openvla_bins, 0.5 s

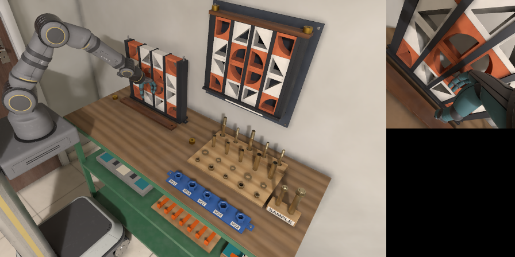R -227 -175 1268, -1 77 64, 62 -49 61, 52, tips 13 7 105, 18 72 105, 3 72 106. Base. Camera 1599, 4 -78 -63

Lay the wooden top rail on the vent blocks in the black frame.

126 161 160 130 127 129 165 128 128 128 128 128 128 128 128 128 128 128 128
